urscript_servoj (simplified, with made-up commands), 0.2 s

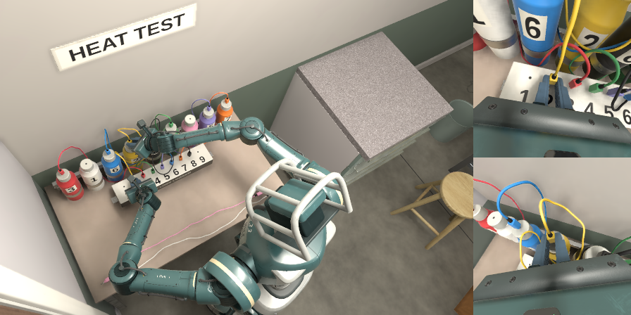R joints 92 -1 -102 57 59 -47 57, 683 86 217, 70 24 -67, 33 -95 0, 13. L joints 72 40 -99 94 24 -43 73, 604 152 71, 73 -17 -67, -23 -97 0, 13. Torso joints 402. Base. Camera 47 435 1545, 21 -41 -89, -71 -69 15
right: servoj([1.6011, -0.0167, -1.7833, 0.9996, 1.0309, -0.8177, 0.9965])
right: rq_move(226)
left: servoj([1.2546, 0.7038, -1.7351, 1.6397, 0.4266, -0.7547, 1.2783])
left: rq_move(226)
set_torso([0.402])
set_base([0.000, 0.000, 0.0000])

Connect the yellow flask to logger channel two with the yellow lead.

right: servoj([1.6038, -0.0138, -1.7835, 1.0075, 1.0223, -0.8187, 1.0053])
right: rq_move(255)
left: servoj([1.2570, 0.7076, -1.7344, 1.6485, 0.4272, -0.7605, 1.2785])
left: rq_move(255)
set_torso([0.404])
set_base([0.000, 0.000, 0.0003])
